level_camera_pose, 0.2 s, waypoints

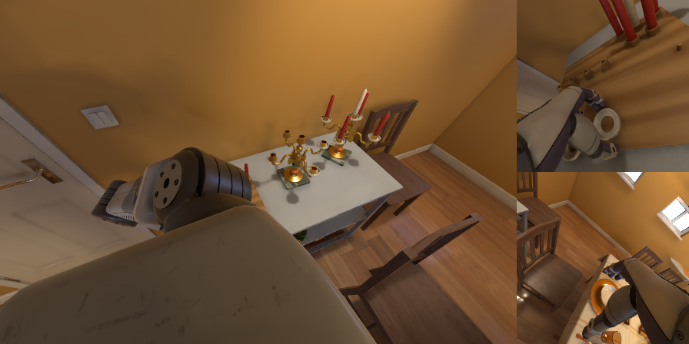R 546 285 -235, 1 100 2, 90 -1 43, 96, tips 15 -12 123, 21 106 124, 4 106 125, -13 107 122, -28 104 102. L -133 793 306, 0 100 0, 63 0 -78, 72, tips 15 -3 124, 24 -90 125, 6 -90 125, -10 -40 66, -21 -39 59. Base. Head 66 50. Camera 1601, 0 77 64, 100 0 0
R636571191501600502590499543096t500500500i500500500m500500500r500500500l500500500 L467698326500600500563500422072t500500500i500500500m500500500r500500500l500500500 B500500500 E500500

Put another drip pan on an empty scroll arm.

L467699327500600500563500422072m500501500r500500499l501500500
